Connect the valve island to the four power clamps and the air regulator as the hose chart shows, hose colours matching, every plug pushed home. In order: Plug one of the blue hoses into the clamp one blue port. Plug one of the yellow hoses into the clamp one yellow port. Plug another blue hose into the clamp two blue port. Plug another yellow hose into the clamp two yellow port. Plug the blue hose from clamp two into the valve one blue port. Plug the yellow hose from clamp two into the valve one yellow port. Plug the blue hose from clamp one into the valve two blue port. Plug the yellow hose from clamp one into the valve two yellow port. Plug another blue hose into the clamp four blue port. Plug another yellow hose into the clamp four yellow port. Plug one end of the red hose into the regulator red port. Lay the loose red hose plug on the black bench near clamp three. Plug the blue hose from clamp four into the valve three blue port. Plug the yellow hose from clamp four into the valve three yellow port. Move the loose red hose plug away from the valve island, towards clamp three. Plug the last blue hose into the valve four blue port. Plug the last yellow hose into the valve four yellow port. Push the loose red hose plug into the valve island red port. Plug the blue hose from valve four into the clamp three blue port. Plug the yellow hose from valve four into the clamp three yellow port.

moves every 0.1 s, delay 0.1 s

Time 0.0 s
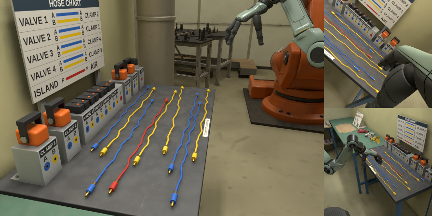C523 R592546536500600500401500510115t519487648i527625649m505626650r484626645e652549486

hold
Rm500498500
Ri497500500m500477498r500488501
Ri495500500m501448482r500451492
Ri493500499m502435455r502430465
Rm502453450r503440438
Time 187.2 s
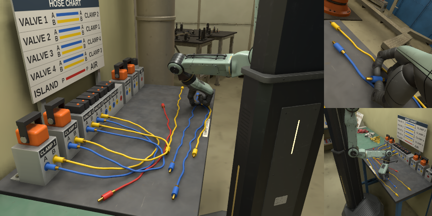C523 R544619528497598517599500517000t521546626i534570628m508553577r486550569e588546465

Rt504519489i496482490r500501499
R502499499t504520489i501479488
R502490502500500500500
R503480512502500501500
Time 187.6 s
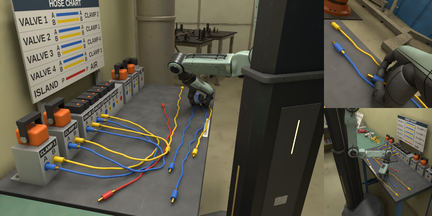C523 R545617528496598517599501517000t521546627i525572630m508554576r486551568e589546464

R505473525504499502500
R507470535506499503500
R508467542507499504500
R508464546508499504500
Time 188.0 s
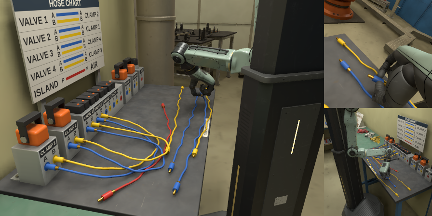C523 R547606540492597523598504518000t520546627i525572630m508554576r486552568e587546462

R509464547508499504500
R509464547508499504500
R508463547508499503500
R509463547508499503500
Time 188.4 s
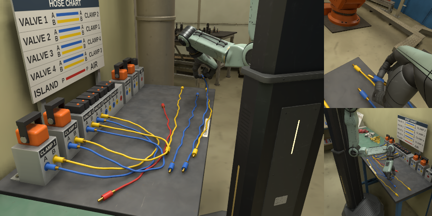C523 R551588564484593533597509521000t520546627i525572630m508554576r486552568e581547466

R509464548508499504500
R508466546508499504500
R507469541508500503500
R506474534506500503500
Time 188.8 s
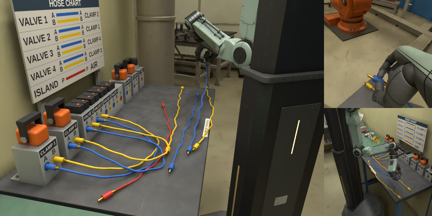C523 R554574582479588542596512523000t520546627i525572630m508554576r486552568e575547476

R504480526505499502500
R499489514503498501500
R489500502501495501500
R480510493499491502500
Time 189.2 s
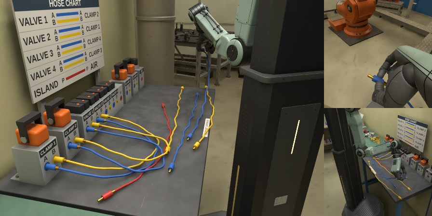C523 R555567592475586545595514527000t520546627i525572630m508554576r486552568e573546480

R472515488498488502500
R465519485497484503500
R459523483496480504500
R456525482495478504500
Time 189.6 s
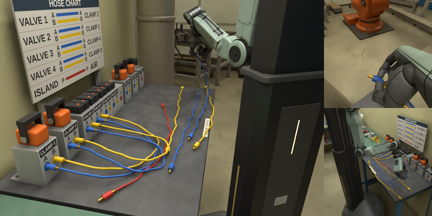C523 R540575586463586535587518546000t520546627i525572630m508554576r486552568e575547475

R453525482495477503500
R453525481494476503500
R453525481493476503500
R452525481494475503500
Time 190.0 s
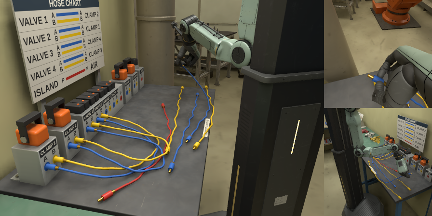C523 R516587576450586509562528573000t520546627i525572630m508554576r486552568e575547474

R451526481494475503500
R452525482494477502500
R453524482494478501500
R457522484494480500500
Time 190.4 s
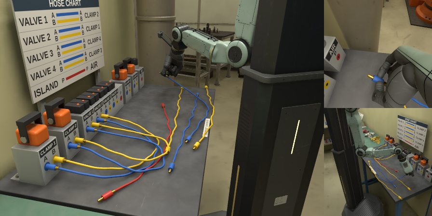C523 R495599566450585483532536588000t520546627i525572630m508554576r486552568e571546480

R463519486495483500500
R471515489497486501500
R480510492498490501500
R488505495498494500500
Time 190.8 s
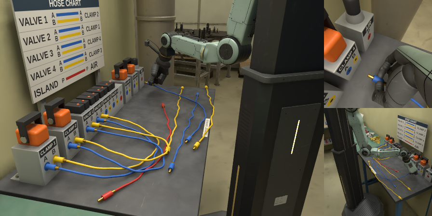C523 R483606561455584469514541590000t520546627i525572630m508554576r486552568e565545485

R495502498
hold
hold
hold
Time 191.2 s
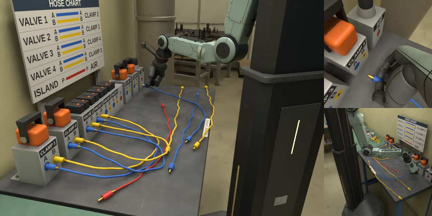C523 R480607560456584467511542590000t520546627i525572630m508554576r486552568e564545486

R495501504499500493500
R490502507497500486500
R488502508496499483500
R489502507497499484500
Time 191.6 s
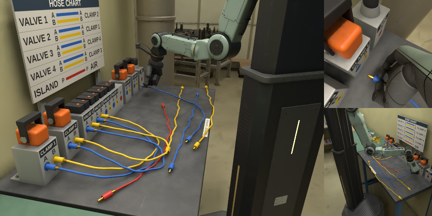C523 R477608562474589463519543588000t520546627i525572630m508554576r486552568e554541494

R494500504499499490500
R499499501
hold
R501499500500500500500
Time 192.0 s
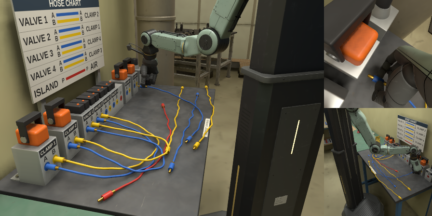C523 R477608563479590462521542588000t520546627i525572630m508554576r486552568e549539498

hold
hold
R496500500500504500500
R494499500500507501500
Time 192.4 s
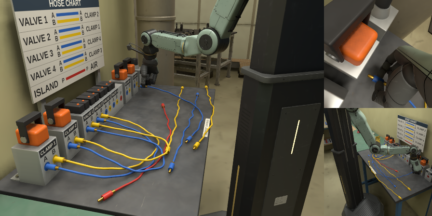C523 R476608563478590462523542588000t520546627i525572630m508554576r486552568e549539498

R496499500500505501500
hold
hold
R498500500
